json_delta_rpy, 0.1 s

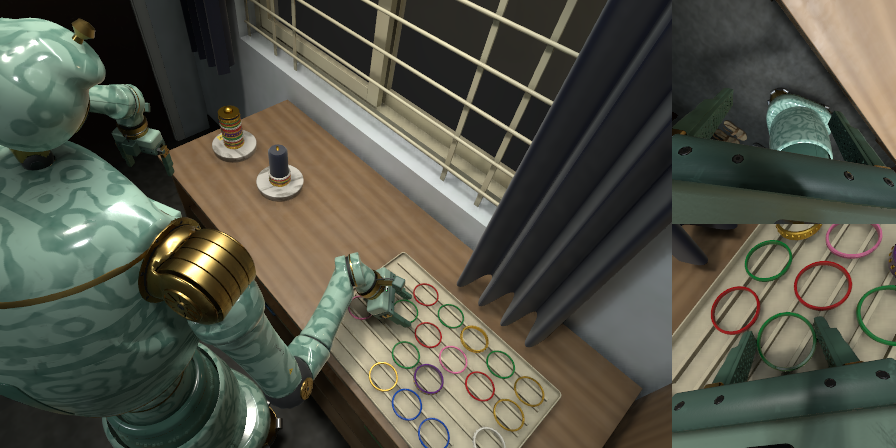R 405 -496 28, 22 -70 -68, -96 -30 0, 67. L 423 279 165, 1 0 -100, 17 -98 0, 110. Base. Camera -132 -501 980, 58 23 -78, 42 -90 5

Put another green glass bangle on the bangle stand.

{"right": {"position": {"x": 1.7, "y": 1.3, "z": 10.0}, "rotation": {"roll": 0.0, "pitch": 0.0, "yaw": 1.5}, "grip": 0.57}}
